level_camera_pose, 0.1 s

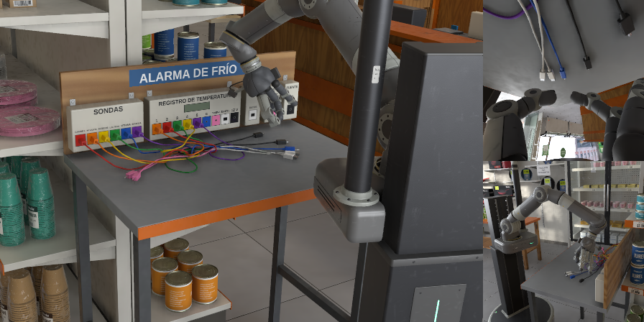R 139 595 1869, 49 87 -9, 24 -3 97, 22, tips 0 -24 157, 30 123 159, 0 22 160, -30 122 159. Camera 687, 2 36 93, 100 -4 0
R535649717549587491524497597022t500500500i500500500m500500500r500500500

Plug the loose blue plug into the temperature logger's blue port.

R535651717549587491524497597022i500502498r500502498
